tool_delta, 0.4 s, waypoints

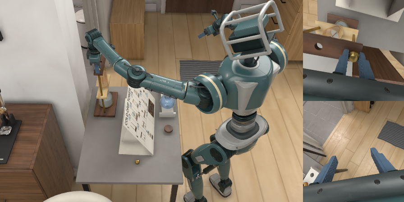R 353 1123 1597, -42 77 48, 76 0 66, 76. L -262 1076 1199, 0 100 0, -4 0 -100, 23. Base. Camera 1450, 1 74 67, 100 -2 0

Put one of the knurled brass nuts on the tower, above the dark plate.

R500501501 L499499502499500553511 B500500500
